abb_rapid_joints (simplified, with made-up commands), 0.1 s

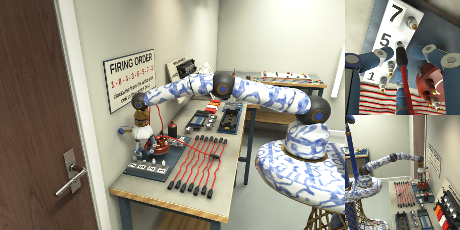R joints -13 68 -4 41 -2 67 107, 709 107 89, 7 -8 -99, -9 -99 7, 30, tips 0 -23 147, 20 11 146, -20 11 146. Torso joints 579. Base. Camera 271 894 623, 32 -87 -37, -94 -34 -3
MoveAbsJ [-12.6,68.0,-3.9,41.3,-1.5,67.4,107.0], v10, fine, tool0;
g_MoveTo 30.3;
Set_thumb [0.0,-22.8,146.7];
Set_index [20.2,11.3,146.4];
Set_middle [-20.4,11.5,146.4];
Set_torso [579.0];
Set_base [0.0,0.0,0.0];

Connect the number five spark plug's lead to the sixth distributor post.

MoveAbsJ [-12.8,67.7,-4.0,41.4,-1.5,67.6,107.1], v20, fine, tool0;
g_MoveTo 29.7;
Set_thumb [0.0,-22.7,146.8];
Set_index [20.7,11.8,146.7];
Set_middle [-19.8,11.4,146.5];
Set_base [-0.1,-0.1,0.0];
